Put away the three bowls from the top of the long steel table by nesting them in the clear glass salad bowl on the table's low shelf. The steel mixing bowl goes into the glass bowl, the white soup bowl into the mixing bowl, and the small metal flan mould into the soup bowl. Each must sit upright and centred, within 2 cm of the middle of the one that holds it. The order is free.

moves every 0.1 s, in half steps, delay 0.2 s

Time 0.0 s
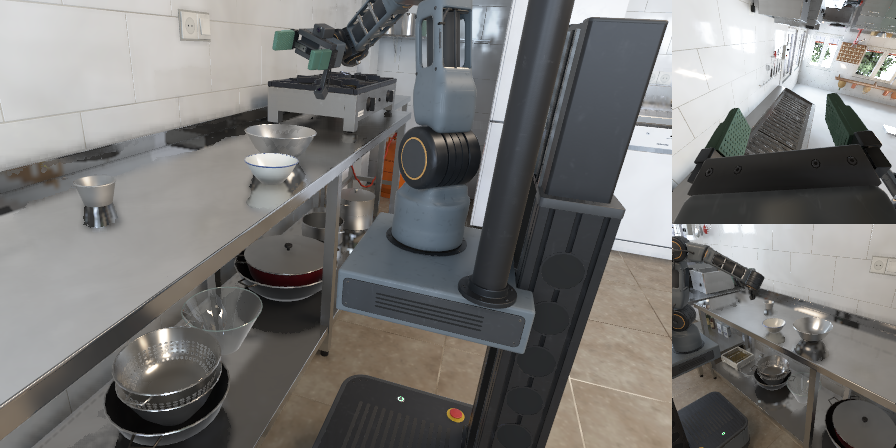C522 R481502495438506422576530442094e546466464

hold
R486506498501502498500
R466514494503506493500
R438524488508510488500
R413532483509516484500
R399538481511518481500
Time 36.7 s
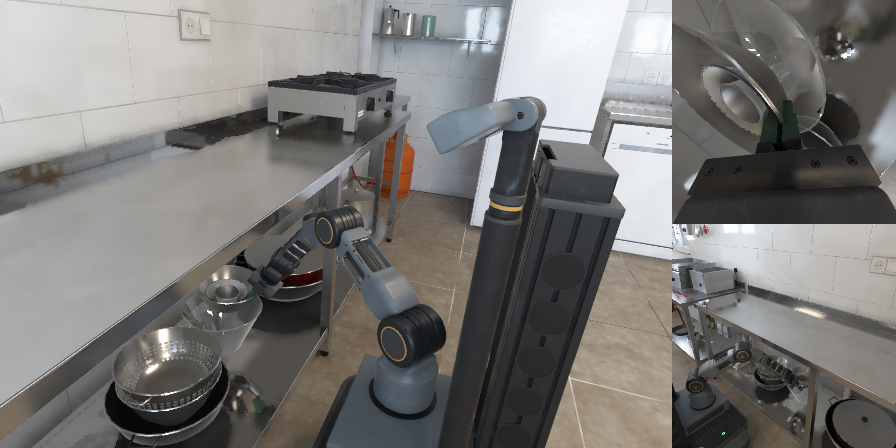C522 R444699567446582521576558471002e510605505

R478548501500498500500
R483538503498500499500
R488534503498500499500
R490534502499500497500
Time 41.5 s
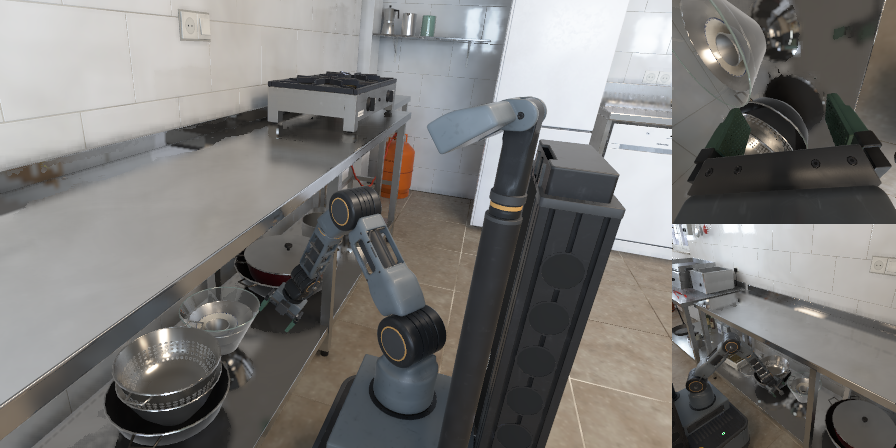C522 R467699542452586519580551470094e519587494

done
